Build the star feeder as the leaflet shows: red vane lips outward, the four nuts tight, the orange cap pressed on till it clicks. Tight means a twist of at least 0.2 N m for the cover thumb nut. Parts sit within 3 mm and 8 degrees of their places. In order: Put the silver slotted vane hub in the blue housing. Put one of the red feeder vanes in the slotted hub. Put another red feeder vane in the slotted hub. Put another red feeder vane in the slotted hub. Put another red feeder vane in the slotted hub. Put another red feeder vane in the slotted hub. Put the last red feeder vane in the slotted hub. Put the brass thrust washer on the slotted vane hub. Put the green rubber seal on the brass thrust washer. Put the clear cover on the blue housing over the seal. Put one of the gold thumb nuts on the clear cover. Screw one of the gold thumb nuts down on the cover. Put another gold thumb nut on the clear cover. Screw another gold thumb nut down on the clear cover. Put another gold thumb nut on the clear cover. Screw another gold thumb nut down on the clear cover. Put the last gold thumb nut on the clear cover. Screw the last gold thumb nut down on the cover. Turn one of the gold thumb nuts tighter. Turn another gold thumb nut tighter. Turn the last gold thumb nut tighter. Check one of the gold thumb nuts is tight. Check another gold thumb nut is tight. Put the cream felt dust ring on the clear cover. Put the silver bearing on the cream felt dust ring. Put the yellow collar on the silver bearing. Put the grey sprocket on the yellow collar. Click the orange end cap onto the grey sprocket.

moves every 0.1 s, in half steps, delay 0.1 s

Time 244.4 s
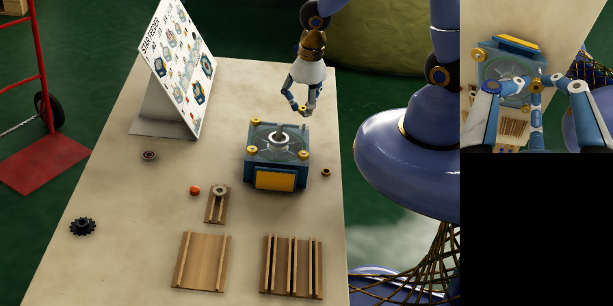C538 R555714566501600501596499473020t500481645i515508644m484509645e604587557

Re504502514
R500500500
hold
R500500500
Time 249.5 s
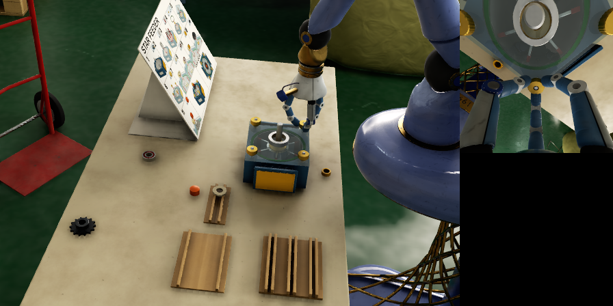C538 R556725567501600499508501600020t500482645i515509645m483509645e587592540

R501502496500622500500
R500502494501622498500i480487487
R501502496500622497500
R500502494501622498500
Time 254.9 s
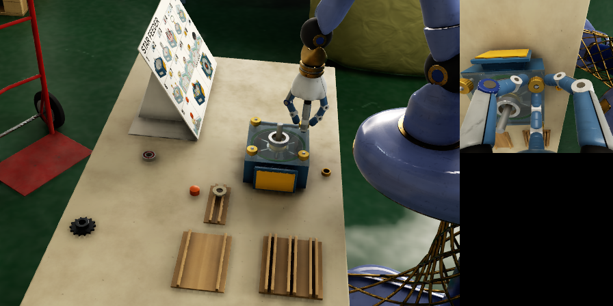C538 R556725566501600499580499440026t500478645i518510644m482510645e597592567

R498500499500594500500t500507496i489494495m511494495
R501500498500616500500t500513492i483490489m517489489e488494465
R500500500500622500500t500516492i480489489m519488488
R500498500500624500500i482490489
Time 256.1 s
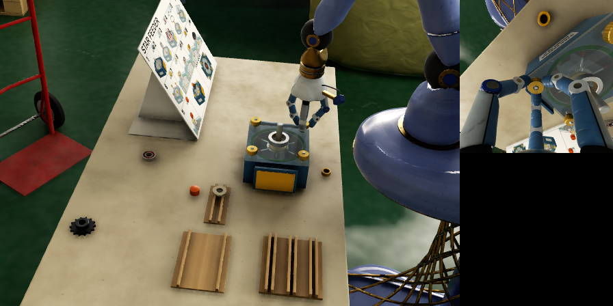C538 R556725567500600500401500485021t500481645i516509644m484509645e592591552

R501498498500622500500
R501498498500624500500
R501498498498622499500
R501498498500622497500
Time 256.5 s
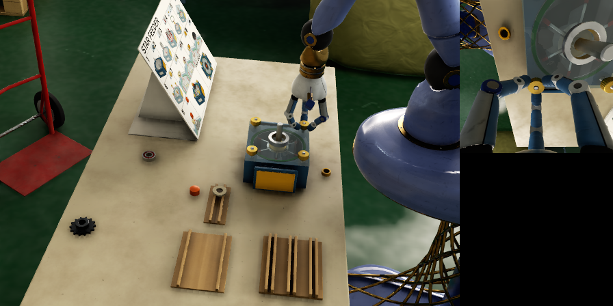C538 R556725567500600500427500568020t500481645i516509644m484509645e590591547

R501498498501624498500e489506461
R500500497501624498500
R500500497500622500500
R501498498500622500500
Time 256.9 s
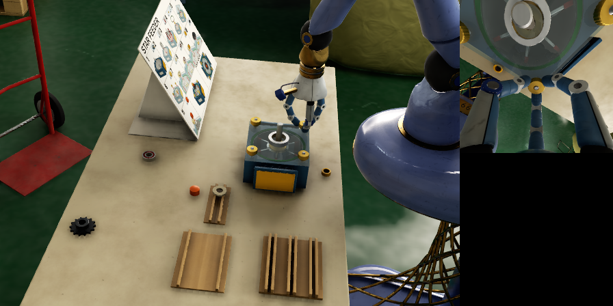C538 R556725567500600500507500600020t500482645i516509644m484509645e587592540

R501498498501624498500
R500500497500622497500
R500500497498624499500t500514493i483489490m517487489
R501500498500624500500
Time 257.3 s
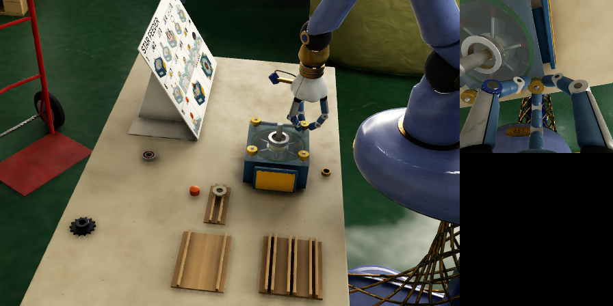C538 R556725567501600499588500547020t500482645i516509644m485510645e584595531

R501500498501622498500
R501500498500622497500e479524448
R500500497500614497500
R500500497501574498500
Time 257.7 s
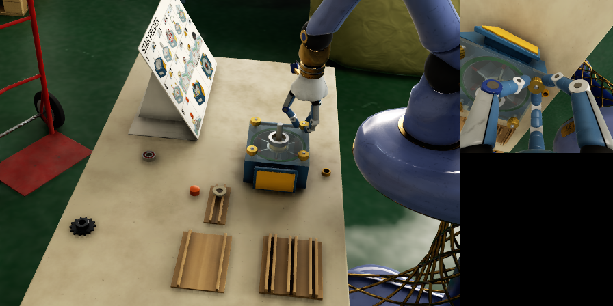C538 R556725567500600499596500471021t500481645i516508644m485509645e581598524

hold
R500500500
hold
Rt500511495i486493493m513491493
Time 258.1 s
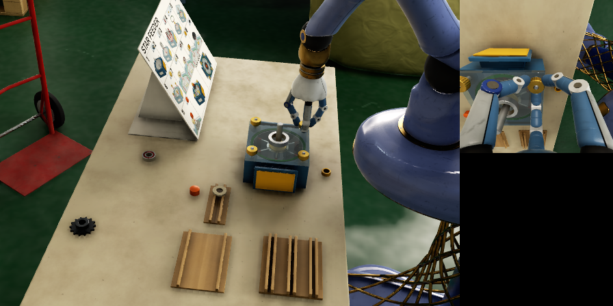C538 R556725567500600500581500441020t500481645i517508644m485508644e580600520

Rt500504499i495497498m505497498
R500498500500488500500t500499500i501500500m499500500
R500498500499448502500t500499500i501500500m499500500
R500500500499408502500t500498500i502500500m499501500
R502500501500386500500t500498500i502500500m498502500
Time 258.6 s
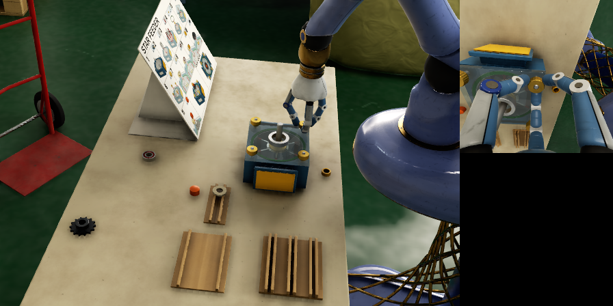C538 R556725567500600500589500455024t500479646i518510645m483509645e580599522

R500498500500378500500t500496500i503501500m497503500
R500498500499376502500m496502500
R500498500499376502500t500497500i502502500m496502500
R500498500499376502500t500498500i502502500
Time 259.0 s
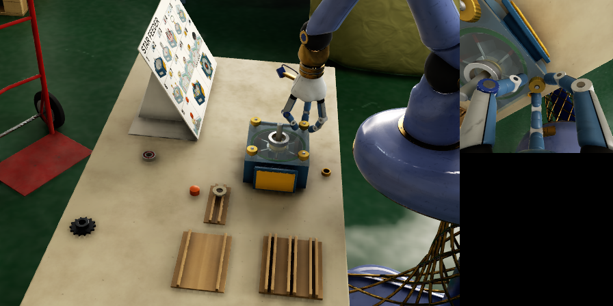C538 R556725567501600500592499538031t500475646i521510645m480511645e584595530

R500498500499376502500t500498501i502503501m497502501
R502500501499378502500t500498501i502502501
R502500501502378501500i502502501
R500498500502378501500t500499500m499501501
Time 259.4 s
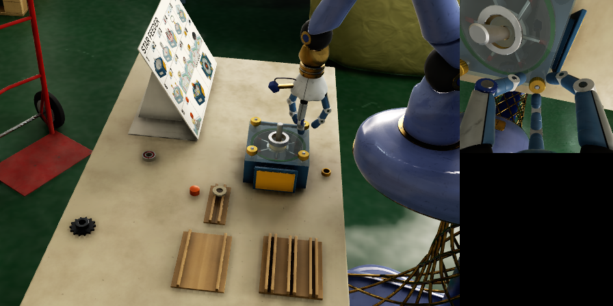C538 R556725567501600499527500596038t500473646i523513646m477513646e587592538

R500498500499376502500
R500500500499378502500m499501500
R499500502500378500500
R500500500500378500500
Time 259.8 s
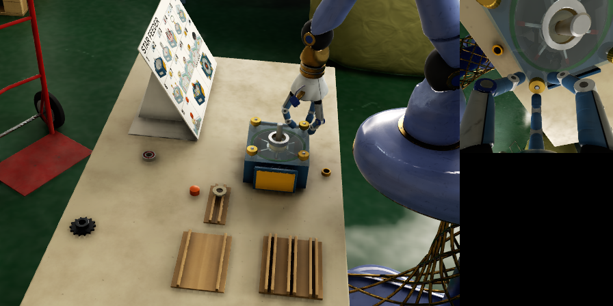C538 R556725567500600500442500581040t500472647i524514646m476514647e590591545

R500500500500378500500
R500498500500378500500
R500498500500376500500
R500500500500378500500
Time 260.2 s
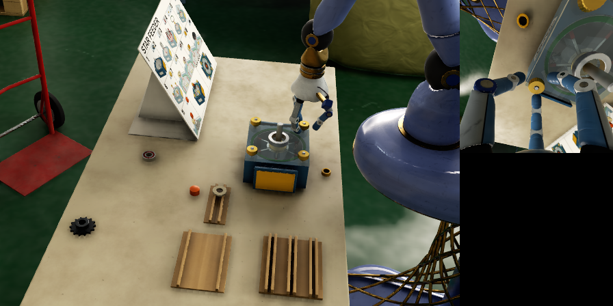C538 R556725566500600500400500505040t500472646i524514646m475514646e591591550

R500500500500378500500
R500500500500378500500
R500500500500378500500
R502500501500376500500
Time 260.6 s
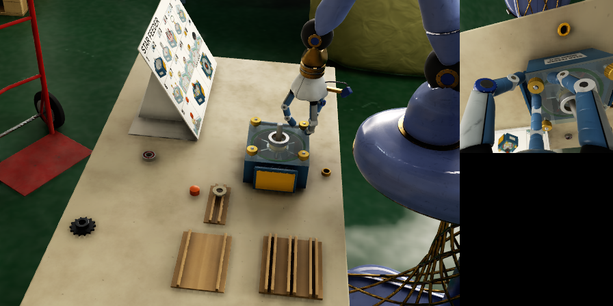C538 R556725566500600500433500425040t500472646i524514646m475514646e593591555

R502498501500378500500
R500498500498378499500
R500500500498378499500t500503500i498499500m502499500
R500502500499378502500t500502500
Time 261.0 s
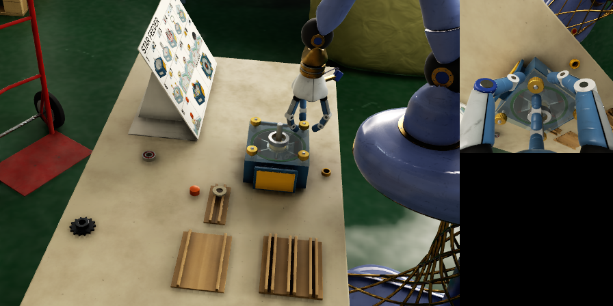C538 R556725566501600500517499402040t500472646i524514646m475514646e595591561

R500500500499386502500t500507498i491495497m509495497
R500500500500430500500t500504500i497498500m503498500
R500500500500484500500t500508501i494496501m506496501
R500500500500546500500t500501500i499499500m501499500
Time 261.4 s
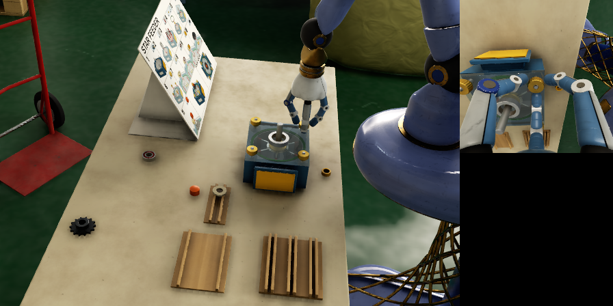C538 R556725566501600499580499440028t500477646i519511645m481511645e597592567

R500500500500594500500t500509496i488493495m512493495
R501500498500616500500t500515492i481489489m519489489
R500500500500624500500t500517491i479489487m521487487e489494464
R500498500500624500500i480490488m519488488
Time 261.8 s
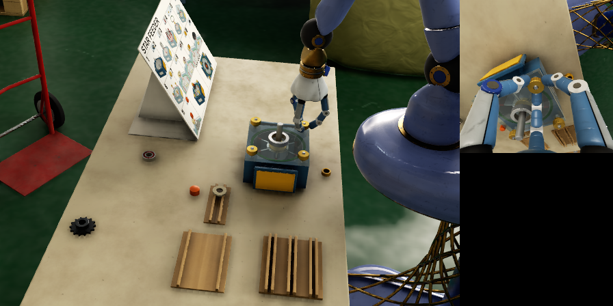C538 R556725566500600499537499407021t500481645i516508645m485510645e596591563

R500498500501622498500t500516492
R500498500501622498500m518487488
R500498500500622500500
R501498498500624500500
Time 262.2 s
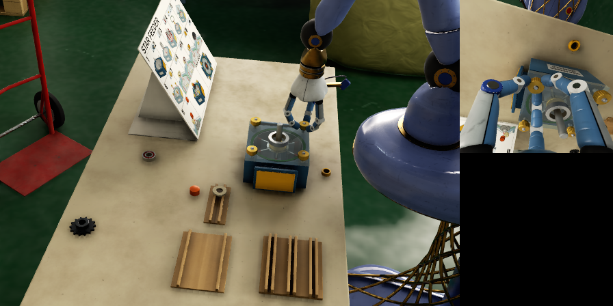C538 R556725566500600500451500413020t500481645i516508645m485510645e593591557

R501498498500624500500
R501498498500624500500
R503498500498624499500
R503498500498622499500
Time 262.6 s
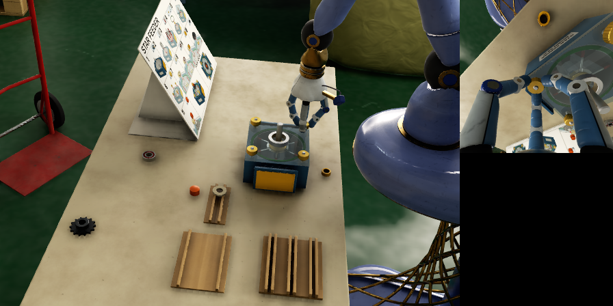C538 R556725566500600500401500485020t500481645i515508645m484509645e592591551

R501498498500622497500
R501498498501624498500
R501500498501624498500
R501500498500622500500
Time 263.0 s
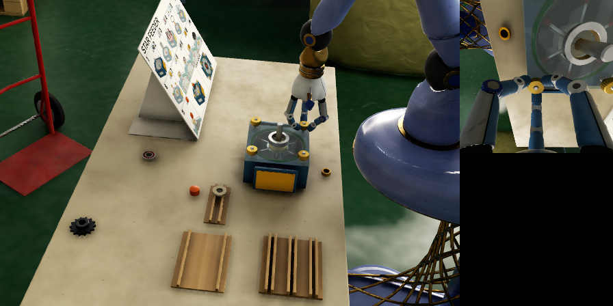C538 R556725567500600500427500568020t500482645i515508645m484510645e590591546

R501498498498622499500e488506465
R501498498498624499500m519486487
R503500497501622498500
R503500497501622498500
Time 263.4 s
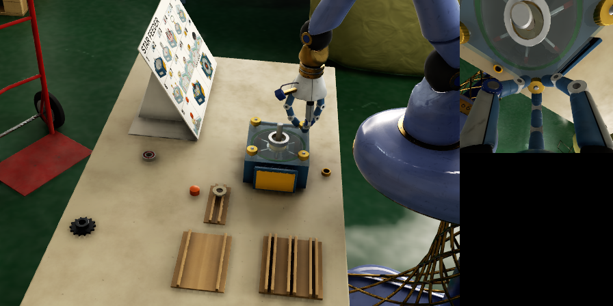C538 R556725567500600499508501600020t500482645i515508645m484510645e587592539

R503500497501624498500
R501500498498624499500t500515493i480490488m518485488
R500500497498622499500
R500500497500622497500
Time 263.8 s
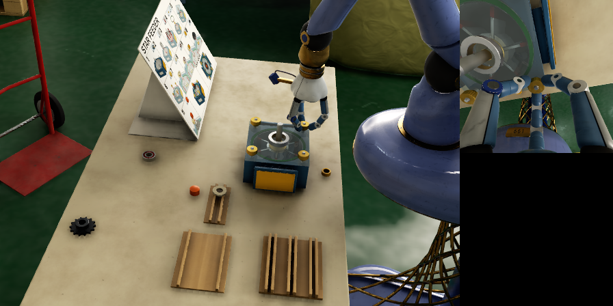C538 R556725567500600500583500556020t500482645i516508645m485509645e584594532

R500500497500622497500
R500500497501622498500
R500500497501616498500
R500500497501574498500
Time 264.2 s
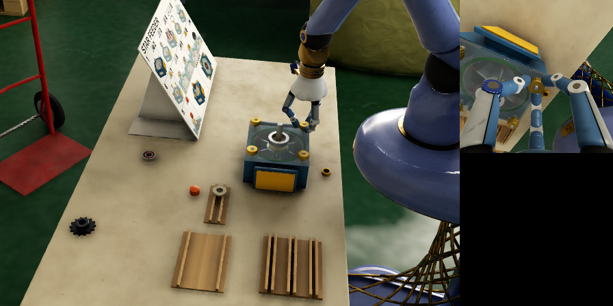C538 R556725567500600499596500471020t500482645i516509645m484509645e581598524

R500500497498528499500
hold
hold
R500500500500500500500
